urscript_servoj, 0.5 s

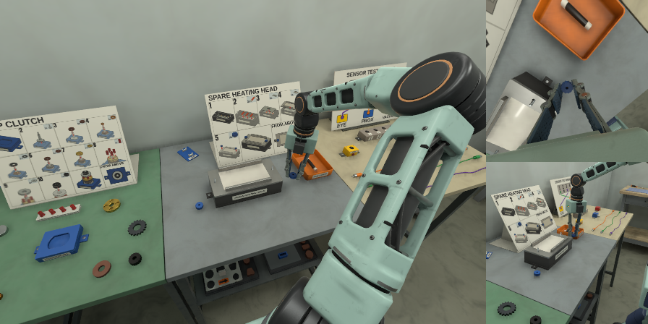R joints 61 47 49 94 -40 59 -142, 498 -245 70, 0 1 -100, -61 -79 -1, 26. Torso joints 357. Base. Camera 0 110 650, 71 -22 -67, -30 -95 0
servoj([1.0716, 0.8209, 0.8601, 1.6385, -0.6922, 1.0227, -2.4733])
rq_move(207)
set_torso([0.357])
set_base([0.000, 0.000, 0.0000])

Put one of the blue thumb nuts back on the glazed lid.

servoj([1.0388, 0.8229, 1.0334, 1.5492, -0.7275, 1.2076, -2.8899])
rq_move(223)
